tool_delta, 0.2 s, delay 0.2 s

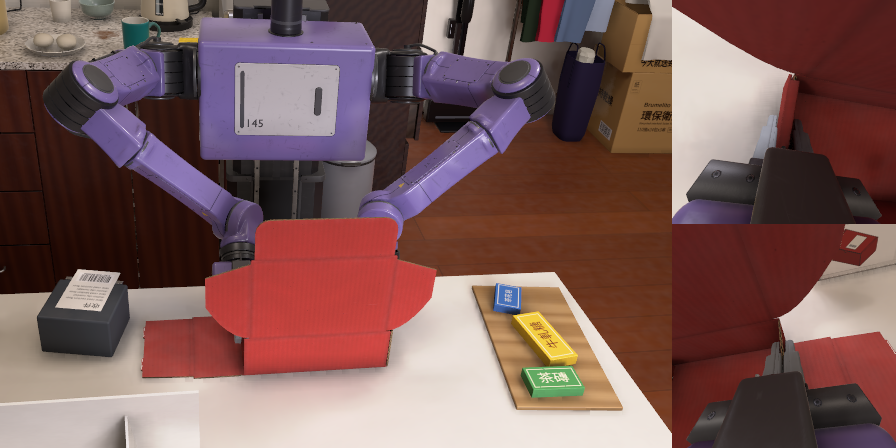R -96 817 1005, 14 55 -82, -99 0 -16, 7. L 133 848 1062, 4 93 -38, -99 -2 -16, 22. Base. Camera 873, 4 51 86, 100 -7 0

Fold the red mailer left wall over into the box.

R494502506499500499494 L503495500502501501486 B500500500
